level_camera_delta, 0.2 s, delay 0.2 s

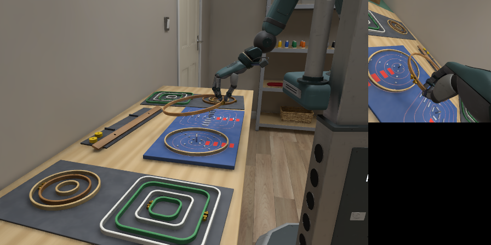R 142 256 981, -10 99 0, -99 -10 6, 0, tips 15 39 124, 22 54 125, 4 54 125. Base. Camera 400, 0 34 94, 100 0 0

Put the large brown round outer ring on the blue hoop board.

R500500484500496500499t500512496i499490496m501492496 B500500500
